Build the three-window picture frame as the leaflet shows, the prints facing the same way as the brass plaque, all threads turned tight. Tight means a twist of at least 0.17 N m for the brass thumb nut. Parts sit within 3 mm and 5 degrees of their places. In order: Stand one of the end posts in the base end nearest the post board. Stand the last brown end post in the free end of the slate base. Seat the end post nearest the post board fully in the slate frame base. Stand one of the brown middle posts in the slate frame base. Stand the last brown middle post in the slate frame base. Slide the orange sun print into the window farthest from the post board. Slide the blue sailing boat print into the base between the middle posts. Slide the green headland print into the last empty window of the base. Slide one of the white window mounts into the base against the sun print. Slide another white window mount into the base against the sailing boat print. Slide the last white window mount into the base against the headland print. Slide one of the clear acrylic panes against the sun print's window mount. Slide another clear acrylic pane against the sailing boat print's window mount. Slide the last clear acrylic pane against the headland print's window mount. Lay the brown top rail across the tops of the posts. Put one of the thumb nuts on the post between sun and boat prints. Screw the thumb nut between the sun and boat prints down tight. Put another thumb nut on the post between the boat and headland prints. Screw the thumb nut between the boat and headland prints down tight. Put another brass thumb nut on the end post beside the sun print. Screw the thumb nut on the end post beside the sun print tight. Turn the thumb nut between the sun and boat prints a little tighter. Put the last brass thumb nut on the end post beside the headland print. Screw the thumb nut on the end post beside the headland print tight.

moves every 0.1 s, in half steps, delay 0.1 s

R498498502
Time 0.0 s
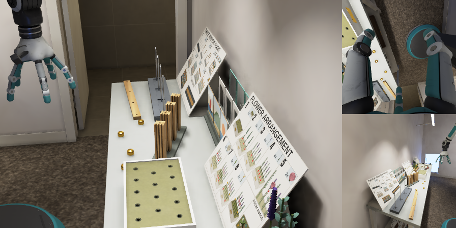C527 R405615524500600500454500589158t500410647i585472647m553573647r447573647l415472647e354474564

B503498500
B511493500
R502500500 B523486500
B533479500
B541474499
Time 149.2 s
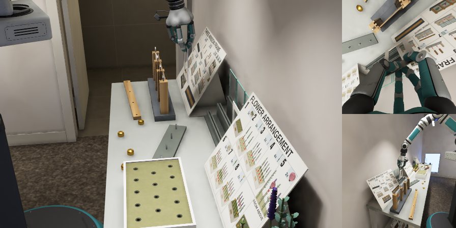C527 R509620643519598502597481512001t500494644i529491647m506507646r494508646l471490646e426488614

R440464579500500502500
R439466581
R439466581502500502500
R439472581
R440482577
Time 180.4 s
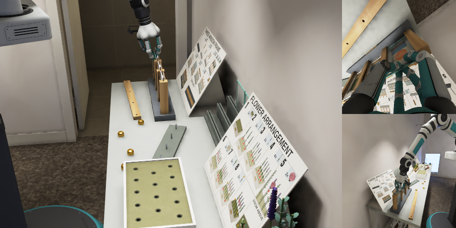C527 R478653704522597504597478511002t500494645i529491647m507509647r494509647l471490646e421514651

Rm503505500r497505500
Rt500492500m503505500r497505500
Rt500492501
Rt500496501m501501500r499501500
Rt500499501
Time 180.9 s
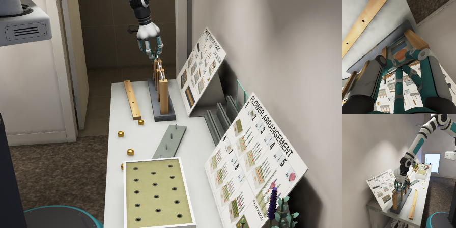C527 R478652704522597504597478511017t500483645i535489647m510514646r491514646l465488646e421514651

Rt500501501
hold
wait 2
R500486498
R501470496
R507448485500500498500
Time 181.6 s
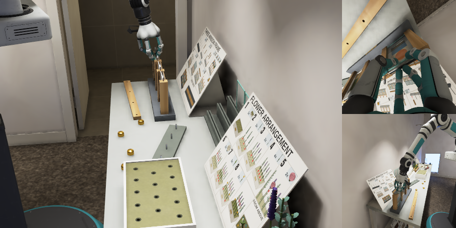C527 R478650704522597504597477511017t500484646i535489647m510513646r491513646l465488646e420512650

R515436472
R533444449500500498500
R549462425500500498500
R560478413501502496500
R560484413
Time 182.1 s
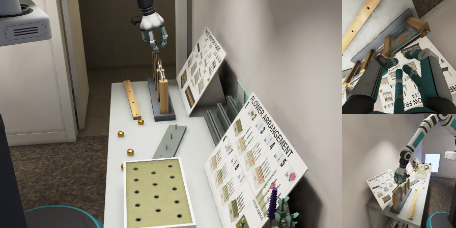C527 R487638692524597504596476511017t500484646i535489647m510513646r491513646l465488646e423502640

R558490412501500496500
R558494411
R560496411499500496500
R560496411
R558498411499500496500
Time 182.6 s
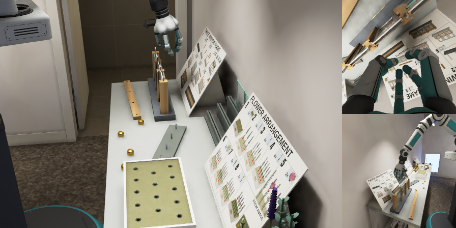C527 R504637669527596504596473511017t500484646i535489647m510513646r491513646l465488646e430500628

R560496411
R560496413500500498500
R560496411501500496500
R560498411
R558498411
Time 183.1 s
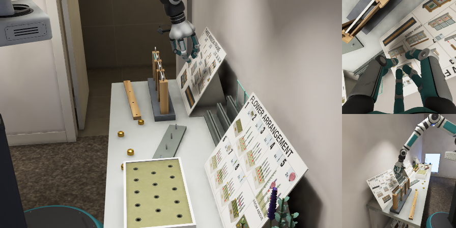C527 R520637646530595504595470511017t500484646i535489647m510513646r491513646l465488646e438502616

R560496413499500496500
R560496413
R558496412501502496500
R558498411
R560496411501500496500
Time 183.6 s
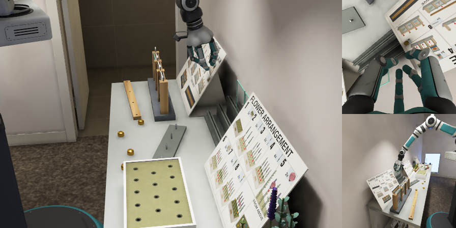C527 R538636620532595504594468510017t500484646i535489647m510513646r491513646l465488646e444508603

R558498412499500496500
R558500412499500496500
R557502414499500496500
R554506420
R546508431
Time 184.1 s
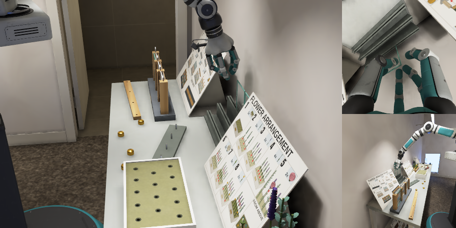C527 R553637600534594504593465511017t500484646i535489647m510513646r491513646l465488646e450518592

R531510451500500498500
R517510472
R506506489
hold
hold
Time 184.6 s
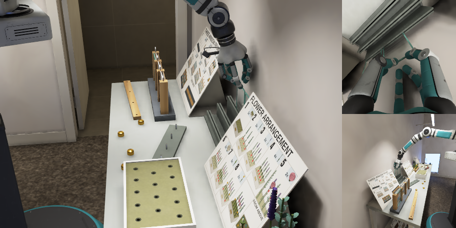C527 R560640590535594504593465511017t500484646i535489647m510513646r491513646l465488646e453524588

R496498501
hold
R496504501
R496510501500500498500
R496518501
